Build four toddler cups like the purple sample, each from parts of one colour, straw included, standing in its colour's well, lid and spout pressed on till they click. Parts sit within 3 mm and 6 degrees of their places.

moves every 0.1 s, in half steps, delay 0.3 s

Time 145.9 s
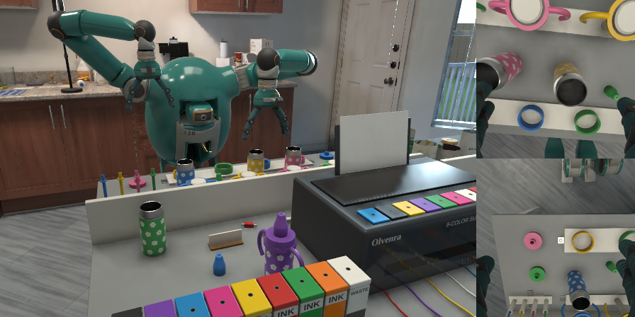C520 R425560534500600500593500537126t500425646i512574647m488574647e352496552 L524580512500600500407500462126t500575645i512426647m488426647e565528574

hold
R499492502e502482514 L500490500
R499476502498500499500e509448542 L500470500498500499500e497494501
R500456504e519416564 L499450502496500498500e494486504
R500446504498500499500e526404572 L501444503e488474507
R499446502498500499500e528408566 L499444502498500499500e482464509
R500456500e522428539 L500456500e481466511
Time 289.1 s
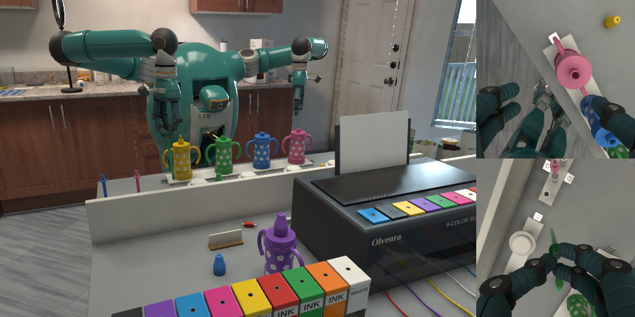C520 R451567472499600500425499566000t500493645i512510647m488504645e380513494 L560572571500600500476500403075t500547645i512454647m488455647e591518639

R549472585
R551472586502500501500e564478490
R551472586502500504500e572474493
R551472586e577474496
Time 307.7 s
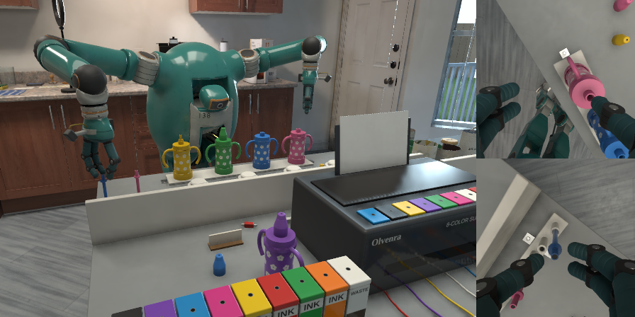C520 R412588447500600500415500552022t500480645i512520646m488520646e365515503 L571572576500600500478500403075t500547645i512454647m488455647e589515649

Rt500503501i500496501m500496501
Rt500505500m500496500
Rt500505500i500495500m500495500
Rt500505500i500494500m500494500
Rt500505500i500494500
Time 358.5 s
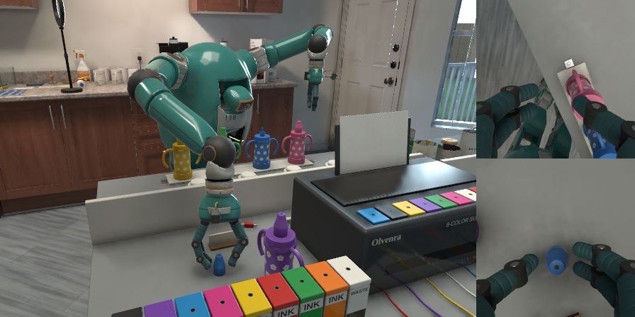C520 R488619397500597474400500502035t500473645i512526647m488526646e441535463 L577570578501600501489501401035t500526645i512474647m488474647e595502650

Rt500504500i500495500m500495500
Rt500504500i500495500m500495500
Rt500504500i500495500m500495500
Rt500502500i500495500m500498500
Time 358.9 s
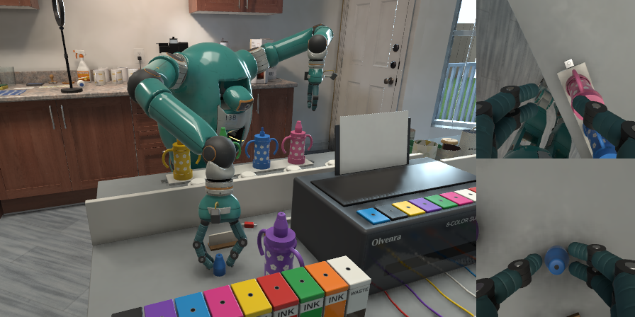C520 R488619397500597474400500502027t500477645i512521647m488522646e441535463 L577570578501600501489501401035t500526645i512474647m488474647e595502650

Rt500499500i500495500m500501500
Ri500495500
Rt500505499i500498499m500496499
Rt500512496i500494497m500491497
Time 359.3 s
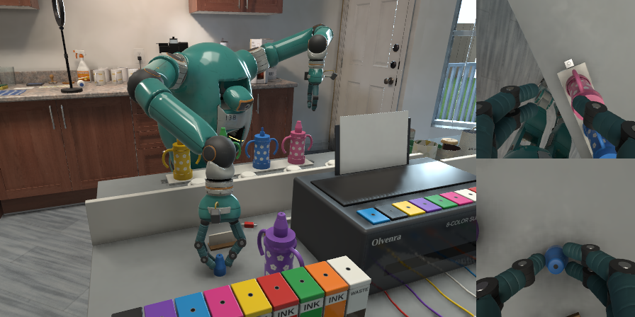C520 R488619397500597474400500502018t500481646i512515647m488517647e441535463 L577570578501600501489501401035t500526645i512474647m488474647e595502650

Rt500512496
Rt500512496i500492497m500491497
Rt500512496i500492497m500491497
Ri500491497m500490497
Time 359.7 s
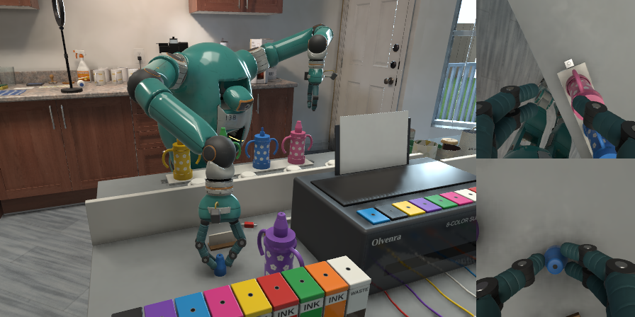C520 R488619397500597474400500502016t500481645i512513647m488517647e441535463 L577570578500600501489501401035t500526645i512474647m488474647e595502650

hold
R500496500
R500472500
R500440503e489460500
R501414510500504500500
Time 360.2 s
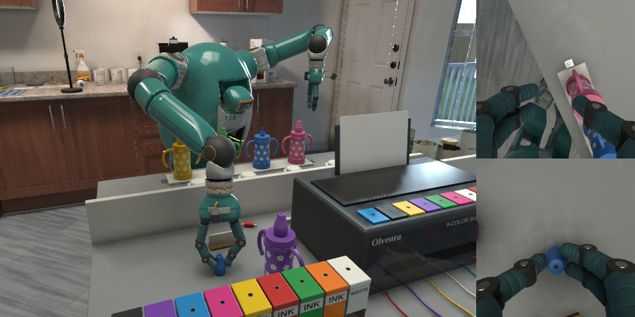C520 R488619397500597474400500502015t500483645i512513647m488516646e441535463 L577570578501600501489501401035t500526645i512474647m488474647e595502650

R503402521500508500500
R511410544500514500500
R516424567500520500500t500512495i500491496
R519450589501526501500t500513495i500490496m500489496
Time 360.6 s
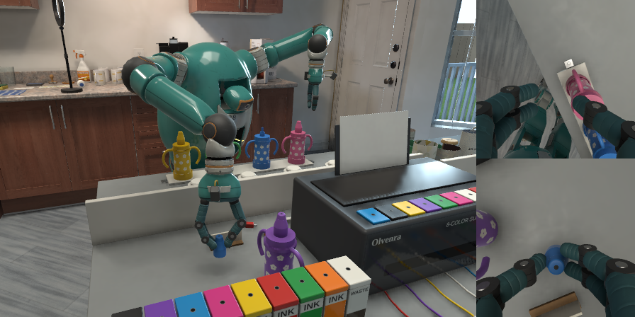C520 R488604398499597474400500504015t500483645i512513647m488516647e438528463 L577570578501600501489501401035t500526645i512474647m488474647e595502650

R523468599501530501500t500515494i500489495m500488495
R525480604501530501500t500516493i500488495m500486495
R525484604501532499500
R525484604501532499500
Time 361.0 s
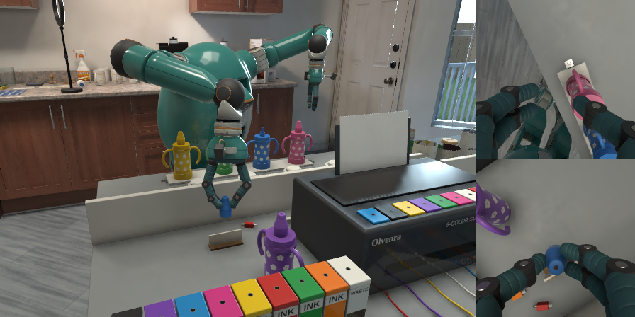C520 R492590414495597475402500520014t500483645i512513646m488516647e432518465 L577570578500600501489501401035t500526645i512474647m488474647e595502650

R524484606503532500500e520482501
R524484606501532501500
R525484604501532501500
R525482604501532499500 L500498500
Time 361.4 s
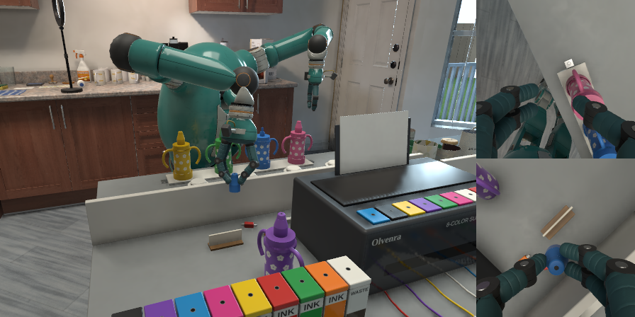C520 R497587434491597476408501539014t500483645i512512646m488516647e432514466 L577570578500600501489501401035t500526645i512474647m488474647e595502650

R525486604503532500500
R524486603501532501500
R525484604500532500500e555484507
R525484604501532499500e558482510
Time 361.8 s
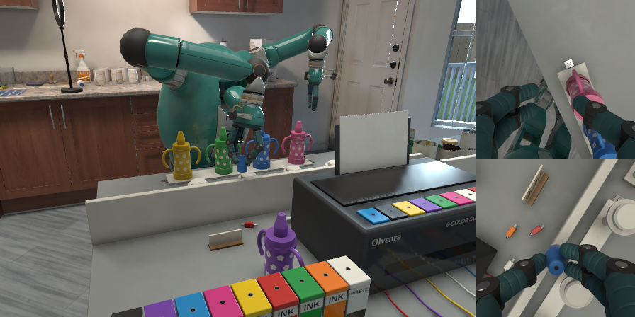C520 R503583461485597480422500562014t500483645i512512646m488516647e438511466 L577570578501600501489501401035t500526645i512474647m488474647e595503650

R524484603503532500500
R524486603503532500500
R525482604500532500500
R525484604500532500500
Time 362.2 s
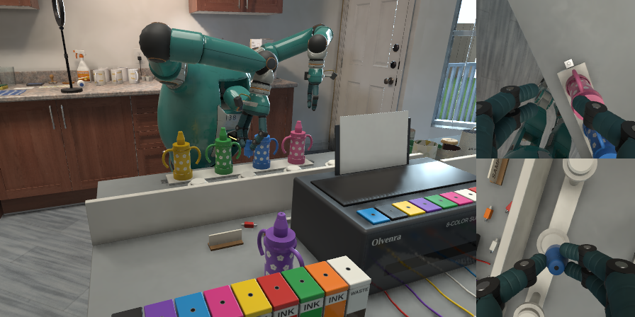C520 R508579481481597484436500577014t500483645i512512646m488516647e450508467 L577570578501600500489501401035t500526645i512474647m488474647e595502650

R523484604501532499500
R524484603501532499500e568482533
R525484604503532500500e569478540
R525484604503532500500
